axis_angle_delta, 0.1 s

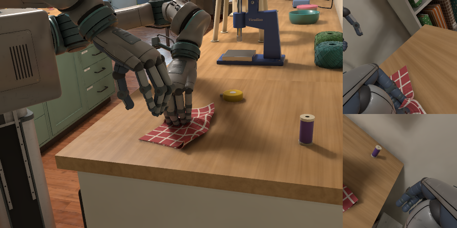R 614 65 125, 1 0 -100, 88 48 1, 46, tips 15 17 122, 21 78 123, 4 78 123, -13 78 120, -27 80 107. L 500 211 17, -1 0 -100, -47 88 1, 2, tips 14 -35 123, 20 -53 120, 4 -51 123, -13 -48 120, -27 -57 107. Camera 1128 -291 354, -72 58 -37, 64 76 -6

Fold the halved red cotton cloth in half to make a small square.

right position: 0.1 0.0 0.0; gripper: 4.6; thumb: 0.0 0.0 0.0; index: 0.0 0.1 0.0; middle: 0.0 0.0 0.0; ring: 0.0 0.1 0.0; little: 0.0 0.0 0.0
left position: -0.2 0.2 0.8; rotation: -0.55 0.06 0.83 0.9; gripper: 0.0; thumb: 0.7 -4.2 -2.6; index: -0.1 2.2 -1.1; middle: 0.1 1.4 -0.7; ring: 0.0 0.0 0.0; little: 0.0 0.1 0.0
